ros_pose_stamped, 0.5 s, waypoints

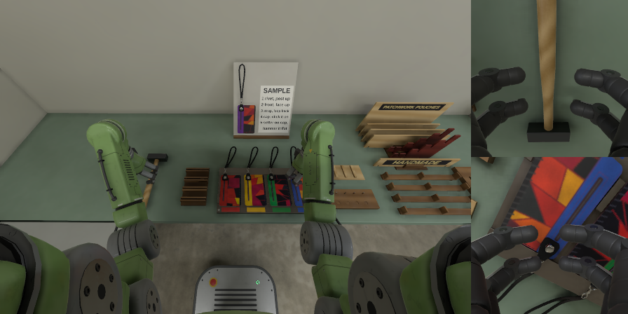R 478 -259 864, -7 -4 -100, -56 83 0, 19, tips 18 -18 130, 18 17 130, -18 17 130, -18 -17 131. L 459 362 892, -1 1 -100, 4 100 1, 45, tips 18 31 131, 18 -31 131, -18 -30 130, -18 31 130. Base. Head 0 54. Camera 105 1 1537, 58 0 -81, 0 -100 0
right_pose: {position: {x: 0.4783, y: -0.2593, z: 0.8640}, orientation: {x: 0.292, y: -0.956, z: 0.011, w: 0.039}}
right_gripper: {position: 0.0192}
right_thumb: {thumb_x: 0.0184, thumb_y: -0.0179, thumb_z: 0.1303}
right_index: {index_x: 0.0184, index_y: 0.0173, index_z: 0.1304}
right_middle: {middle_x: -0.0184, middle_y: 0.0169, middle_z: 0.1302}
right_ring: {ring_x: -0.0184, ring_y: -0.0170, ring_z: 0.1307}
left_pose: {position: {x: 0.4585, y: 0.3621, z: 0.8923}, orientation: {x: -0.020, y: -1.000, z: -0.003, w: 0.006}}
left_gripper: {position: 0.0454}
left_thumb: {thumb_x: 0.0184, thumb_y: 0.0307, thumb_z: 0.1306}
left_index: {index_x: 0.0184, index_y: -0.0307, index_z: 0.1307}
left_middle: {middle_x: -0.0184, middle_y: -0.0303, middle_z: 0.1303}
left_ring: {ring_x: -0.0184, ring_y: 0.0305, ring_z: 0.1302}
base: {forward: 0.0000, left: 0.0000, turn_left: 0.000}
head: {pan: 0.001, tilt: 0.950}

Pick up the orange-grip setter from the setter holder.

right_pose: {position: {x: 0.4803, y: -0.2605, z: 0.8856}, orientation: {x: 0.300, y: -0.953, z: 0.015, w: 0.041}}
right_gripper: {position: 0.0393}
right_thumb: {thumb_x: 0.0184, thumb_y: -0.0294, thumb_z: 0.1323}
right_index: {index_x: 0.0184, index_y: 0.0289, index_z: 0.1304}
right_middle: {middle_x: -0.0184, middle_y: 0.0286, middle_z: 0.1303}
right_ring: {ring_x: -0.0184, ring_y: -0.0286, ring_z: 0.1307}
left_pose: {position: {x: 0.4592, y: 0.3618, z: 0.8919}, orientation: {x: -0.020, y: -1.000, z: -0.004, w: 0.007}}
left_gripper: {position: 0.0457}
left_thumb: {thumb_x: 0.0184, thumb_y: 0.0307, thumb_z: 0.1305}
left_index: {index_x: 0.0184, index_y: -0.0315, index_z: 0.1304}
left_middle: {middle_x: -0.0184, middle_y: -0.0312, middle_z: 0.1300}
left_ring: {ring_x: -0.0184, ring_y: 0.0316, ring_z: 0.1300}
